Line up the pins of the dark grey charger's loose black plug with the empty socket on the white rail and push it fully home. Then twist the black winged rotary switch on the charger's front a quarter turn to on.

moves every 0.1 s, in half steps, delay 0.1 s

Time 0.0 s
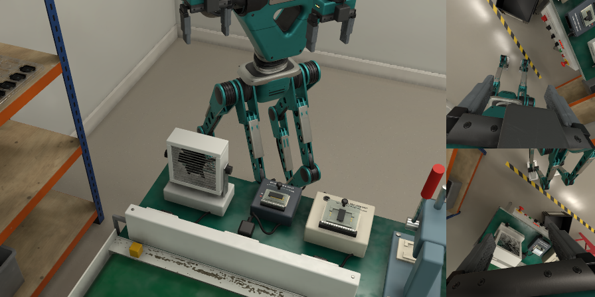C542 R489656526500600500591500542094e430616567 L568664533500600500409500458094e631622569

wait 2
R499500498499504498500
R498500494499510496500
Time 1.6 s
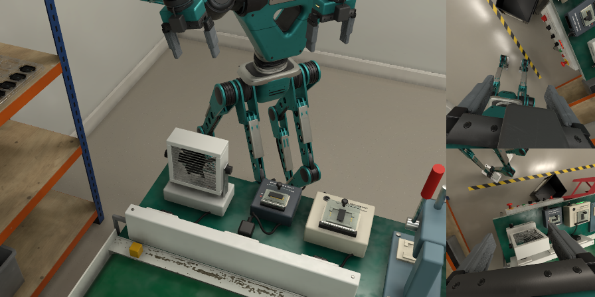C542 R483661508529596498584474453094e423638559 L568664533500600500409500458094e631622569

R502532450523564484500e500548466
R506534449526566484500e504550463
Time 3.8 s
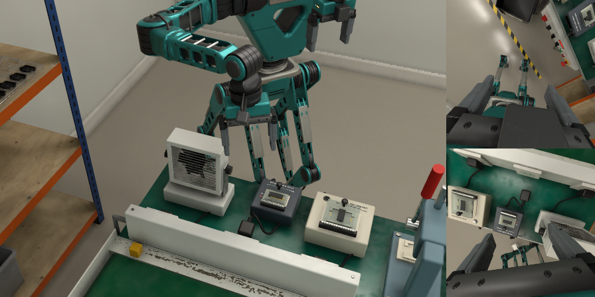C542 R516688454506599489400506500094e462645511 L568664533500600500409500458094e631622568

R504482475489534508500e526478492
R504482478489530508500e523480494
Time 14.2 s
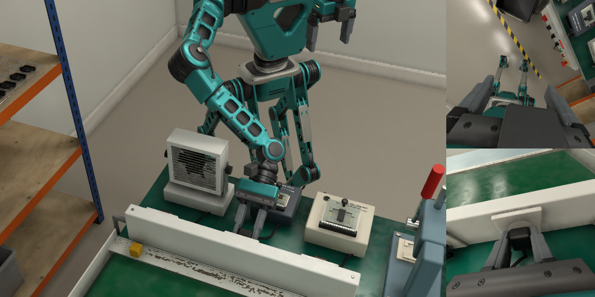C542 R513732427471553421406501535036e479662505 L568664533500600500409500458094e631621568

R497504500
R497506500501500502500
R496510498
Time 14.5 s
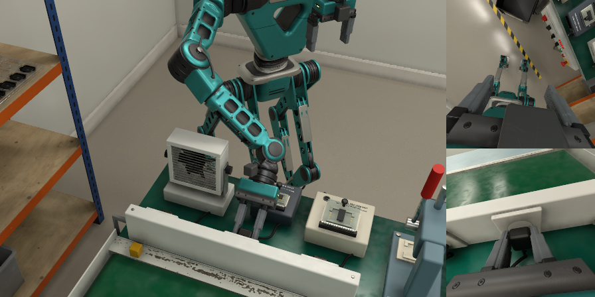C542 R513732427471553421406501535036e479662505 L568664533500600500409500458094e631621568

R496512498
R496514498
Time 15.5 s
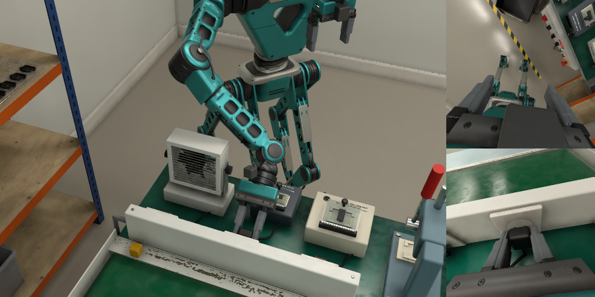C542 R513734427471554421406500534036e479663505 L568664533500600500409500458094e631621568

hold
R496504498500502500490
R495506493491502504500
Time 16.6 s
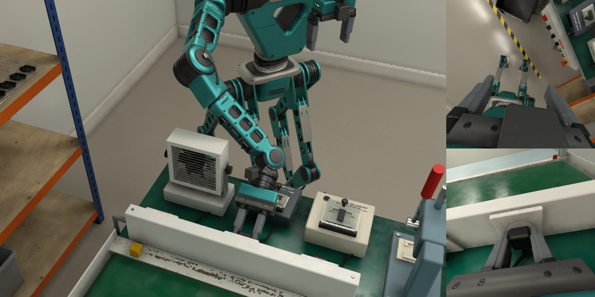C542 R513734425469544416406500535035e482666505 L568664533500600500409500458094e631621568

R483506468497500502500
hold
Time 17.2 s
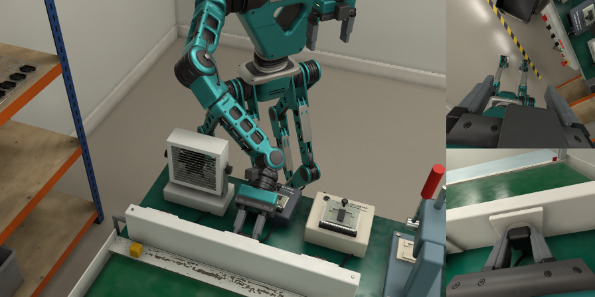C542 R512734425468542415406500535035e483667505 L568664533500600500409500458094e631621568

R481506469
R481506469494502502500
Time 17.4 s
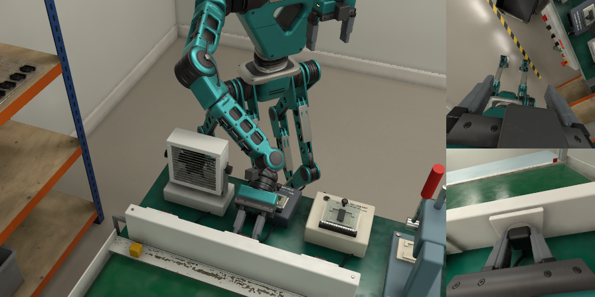C542 R512734424469542415406500534035e483667505 L568664533500600500409500458094e631621568

R480506468
R480506468
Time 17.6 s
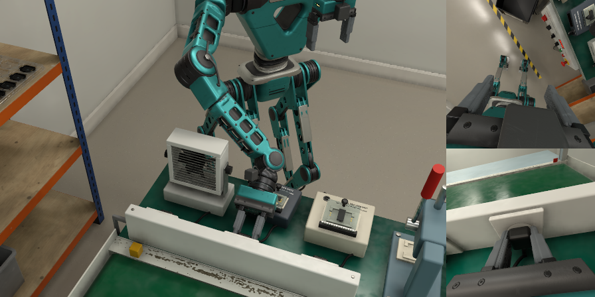C542 R512734424469541414406500534035e483667505 L568664533500600500409500458094e631621568

R480506468
hold
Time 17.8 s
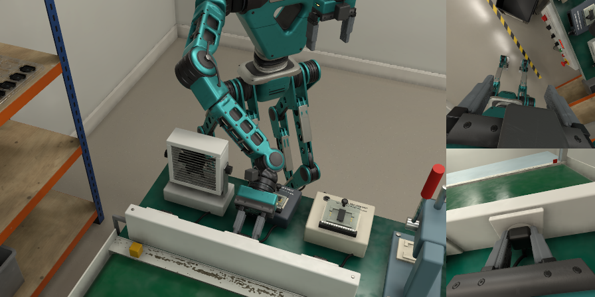C542 R512734424468541414406500535035e483667505 L568664533500600499409500458094e631621568

hold
R484506474
R487506482
R492504491498502501500
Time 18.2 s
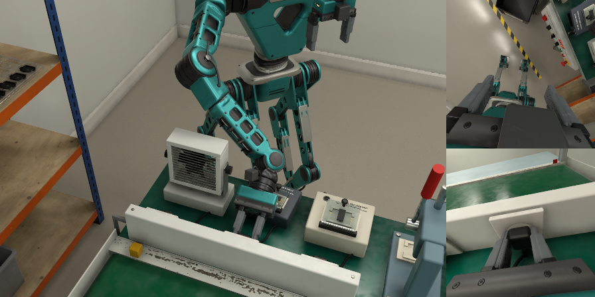C542 R512734424468541414406500535035e483667505 L568664533500600500409500458094e631621568

R496504498500502500500
R498504504
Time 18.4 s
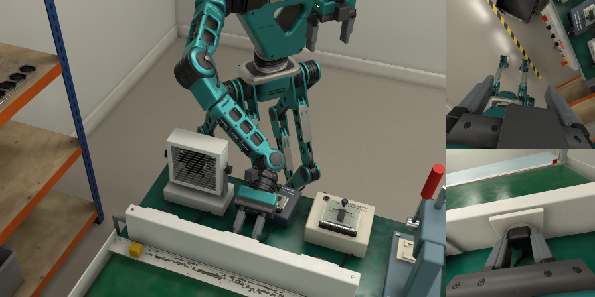C542 R512734424468541414406500535035e483667505 L568664533500600500409500458094e631621568

R500504507
R501504509503502500500
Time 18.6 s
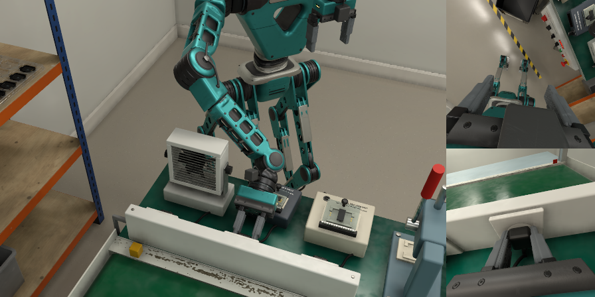C542 R512734424468541414406500535035e482667505 L568665532500600500409500458094e631621568

hold
hold
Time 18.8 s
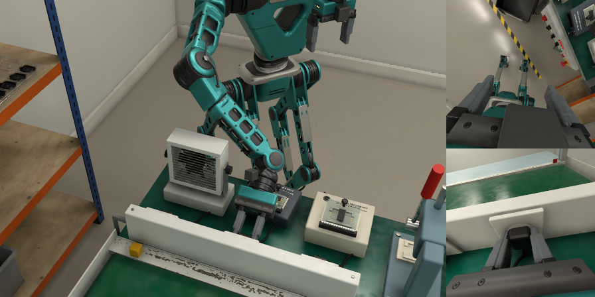C542 R512734424468541415406500535035e482667505 L568664532500600500409500458094e631621568

R500498500500500500500
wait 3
R500498500498500501519 L496506498502494503500
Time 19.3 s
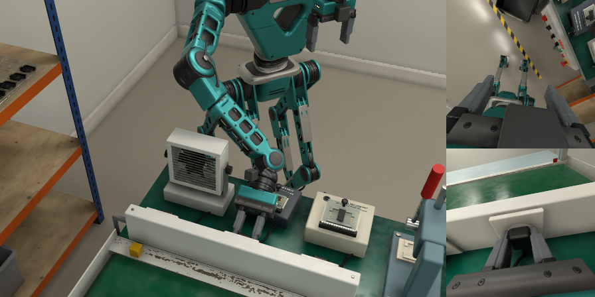C542 R512734424469542415406500535035e482667505 L568664533500600500409500458094e631621568

R500500500 L494512495506488508495
L490520492508482514500
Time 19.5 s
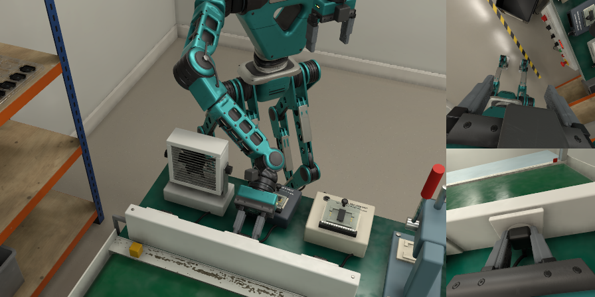C542 R512734424469542415406500535036e482667505 L567665532498600501411499455094e631623568

R501500502500500500500 L485528489508474519492
R503496508 L484532487511472519500
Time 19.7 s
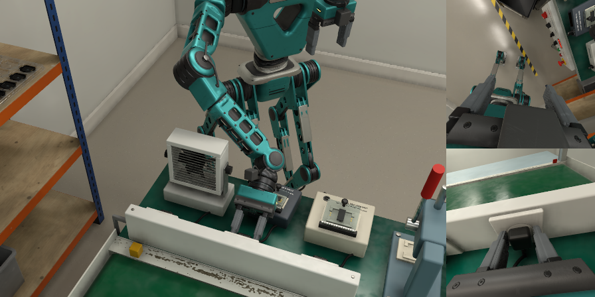C542 R512734424468541414406500535053e482667505 L566668531492600504415495448086e632626567

R504486512 L484530487511472519496
R504472512500502500500 L483528485511470519500
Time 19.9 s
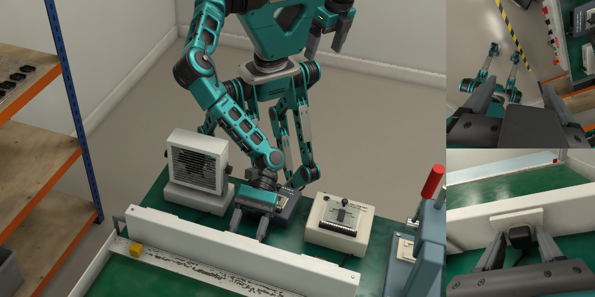C542 R512734425469542415406500534054e482666505 L564671530486599506420492441086e633627566

R504460512 L484528484511470519497
R506452515504500499500 L484530484509472520500
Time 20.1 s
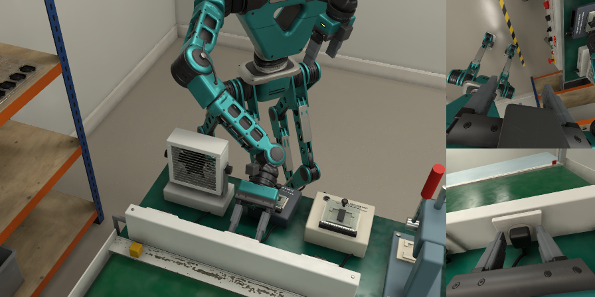C542 R513731426468541415406500535054e480665505 L562674528478597508428489432082e634631566

R505444518510500498500 L483530485510472522496
R508434521517500493500 L483528485510470522500
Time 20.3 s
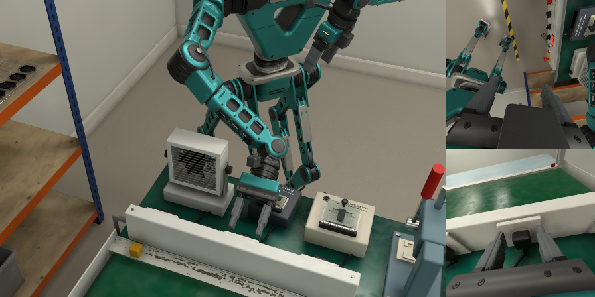C542 R513726428468543415406500535054e478661506 L561677527469595509437487424079e636635565

R509428523521500492500e470444509 L484528484511470519497
R510424525523500491500 L484528484511472519500
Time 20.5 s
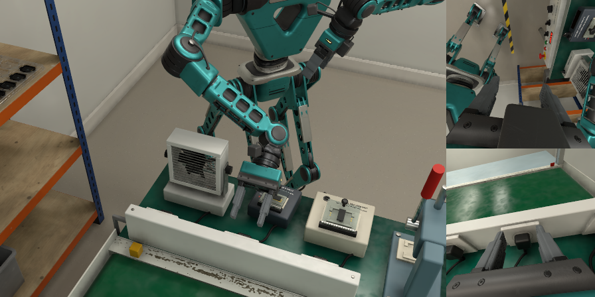C542 R514716431470551419406500535054e473653507 L558681524459591509450485415072e638641565

R509424528525500490500 L484528484509472520496
R509426528526500492500 L484528484509472520500
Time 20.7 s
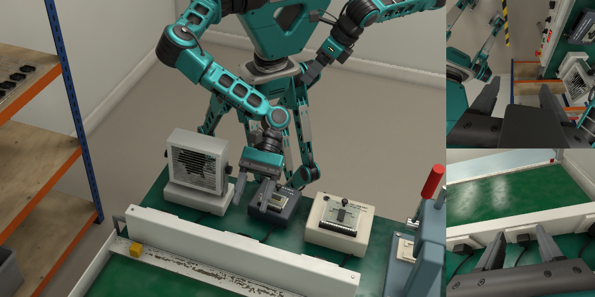C542 R515710433471557423406500535054e471650507 L557683523453588508458486410072e639642565

R511426526524500493500 L484528484511472519497
R511426526523502491500 L485528481511470519500
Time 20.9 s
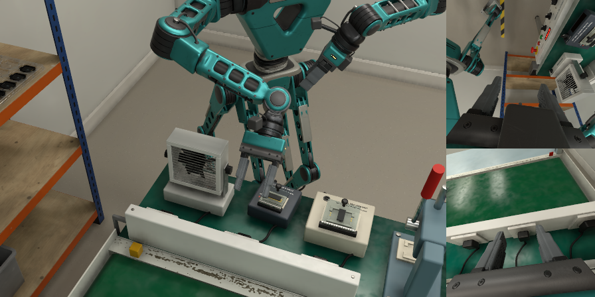C542 R517699437474567430406499534054e467644509 L555687521444583505472487405065e641648566

R508428526523502491500 L485526481511470519496e513528508
R507442520518500495500 L485526481509472520500e514528510
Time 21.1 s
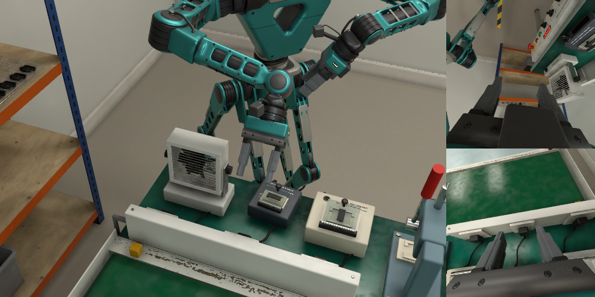C542 R518693439476572435406500535054e467642510 L553690519439579503481489402065e642650567

R505462514512500496500 L485526481509472520497e513528508
R503482505e502488503 L486528480512470521500
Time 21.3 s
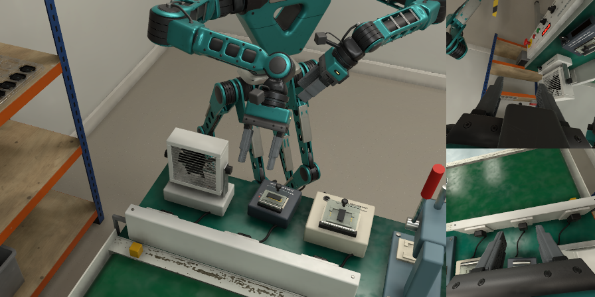C542 R518685442478578441406499535054e467638511 L551693517431573498495492400058e644655568

R500496500502500499500 L487528482512470521496
L487526482509472520500
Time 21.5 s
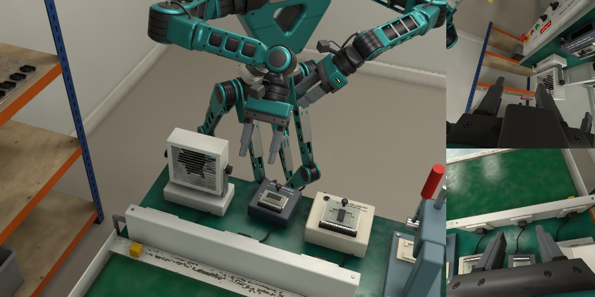C542 R519684443478579442406499535054e467637511 L550696515426567493508497400054e645659569

L486526480509472520497
L486528480511470519500
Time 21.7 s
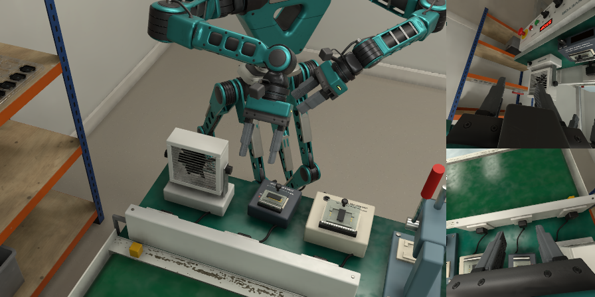C542 R519684443478579443406500535054e467638511 L549698513423563488516501401054e645660569

L487528482511470519496
L488526479511472519500
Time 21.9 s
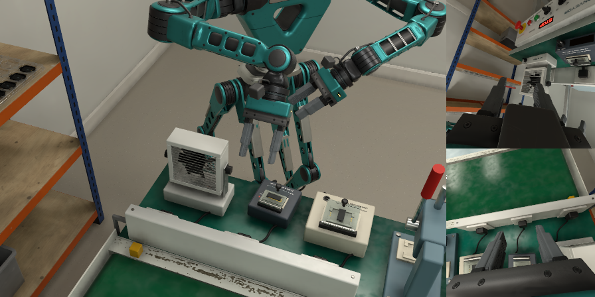C542 R519684443478579443406500535054e467638511 L547702510420557480529508405047e646665570

L488528479511472519497
L488528479511472519500
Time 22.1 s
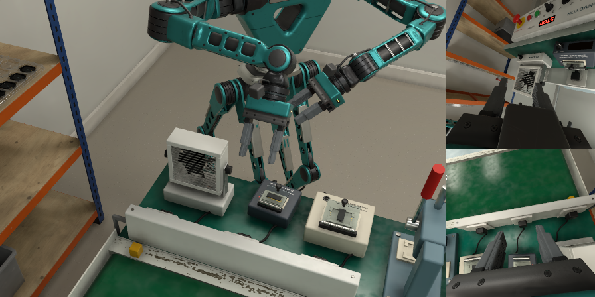C542 R519684443478579443406500535054e467638511 L545705508418551474539515409044e645668570

L489526481509472520496
L491526480509470520500
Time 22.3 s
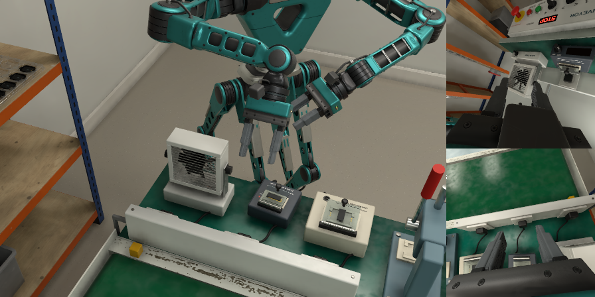C542 R519684443478579443406500535054e467638511 L544708506418546467547522414040e645670571

L491528480511470519497
L488526479511472519500
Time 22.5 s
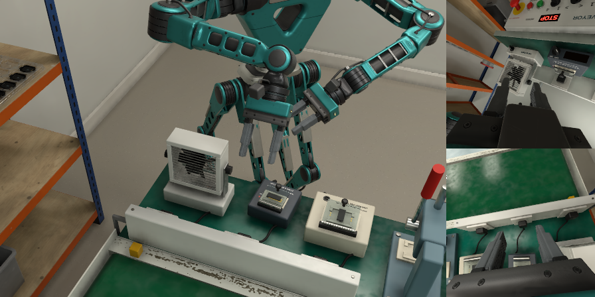C542 R519684443478579443406500535054e467638511 L543711504419541459554529421037e643669569

L489528481512472521496
L492528479511470519500
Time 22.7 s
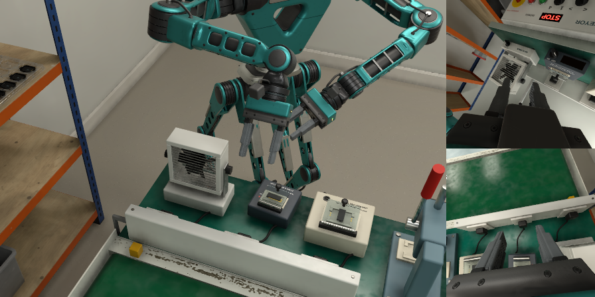C542 R519684443478579443406500535054e467638511 L542714502420538454559535427037e642667568

L494528477511470519497
L494530477509470520500
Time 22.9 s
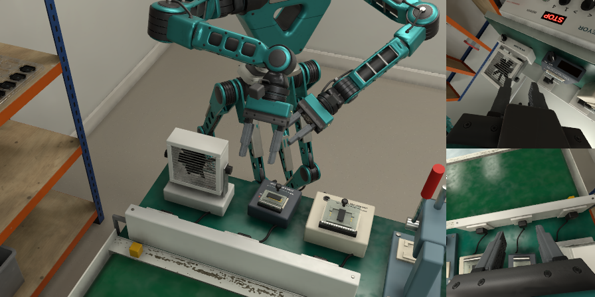C542 R519684443478579442406500535054e467638511 L541718499423533445564544437030e635661562

L494536477509470520500
L494544477511470519500
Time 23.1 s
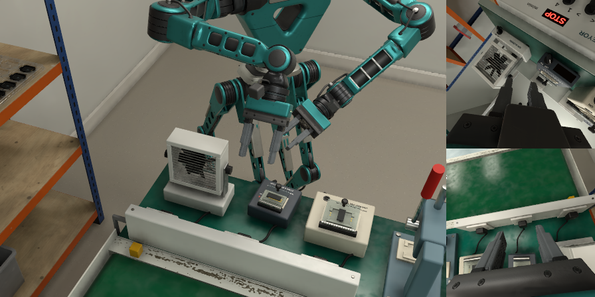C542 R519684443478579442406500535054e467638511 L540720497426530439566550444030e633662561

R500500500 L496554476511472519500
L496558476511472519500
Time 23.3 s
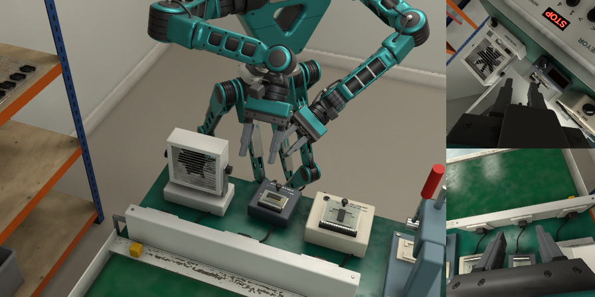C542 R519684443478579443406500535054e467638511 L539725495432528432568557454030e630667560

L497556478510472518500
L497544482508478514500
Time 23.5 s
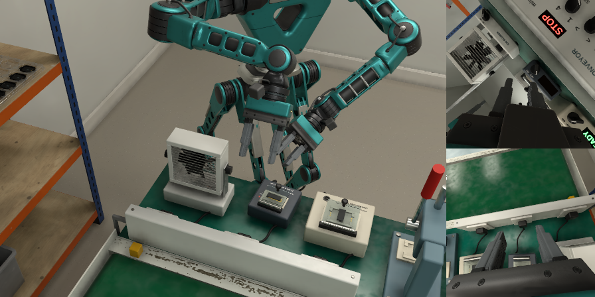C542 R519684443478579443406500535054e467638511 L539733491439525425568566467030e625679561

L499530488504486509500
L499516496503494505500
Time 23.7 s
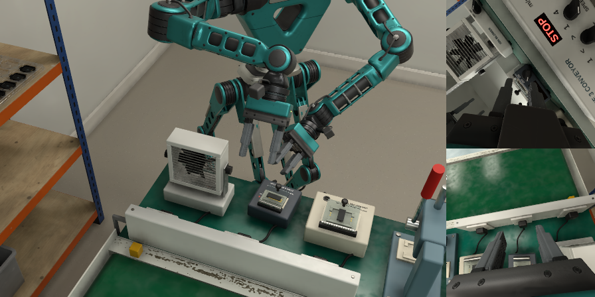C542 R519684443478579443406500535054e467638511 L539738490443524421566570473030e623683562

hold
hold
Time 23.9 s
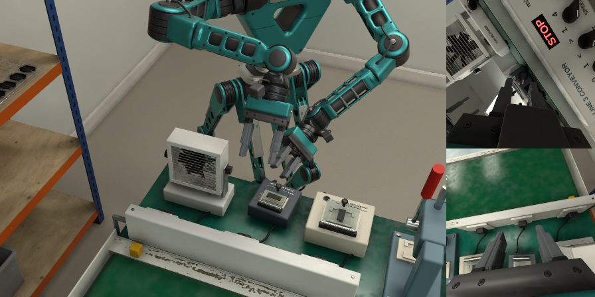C542 R519684443478579443406500535054e467638511 L539739489444524421566571475030e623684562

L498502494500502500497
L495504486500506500492
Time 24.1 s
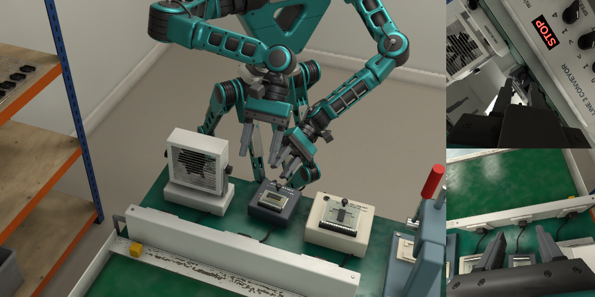C542 R519684443478579442406500535054e467638511 L539739489444524421566571475030e623684562

L490506478500510500500
L489510474499512498496e479514498
